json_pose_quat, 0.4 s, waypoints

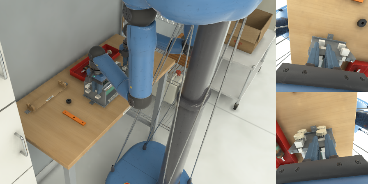R 330 -134 934, 0 0 -100, -100 0 0, 19. L 329 132 933, 0 0 -100, 100 0 0, 19. Base. Camera -388 1014 1992, 35 -64 -68, -83 -55 9
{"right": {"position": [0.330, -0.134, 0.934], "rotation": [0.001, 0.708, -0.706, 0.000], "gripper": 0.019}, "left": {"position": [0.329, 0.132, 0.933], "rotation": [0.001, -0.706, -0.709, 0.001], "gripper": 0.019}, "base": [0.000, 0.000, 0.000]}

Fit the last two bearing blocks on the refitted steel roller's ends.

{"right": {"position": [0.328, -0.134, 0.923], "rotation": [-0.001, 0.705, -0.709, -0.004], "gripper": 0.009}, "left": {"position": [0.328, 0.132, 0.922], "rotation": [0.000, -0.709, -0.706, 0.001], "gripper": 0.009}, "base": [0.000, 0.001, 0.001]}
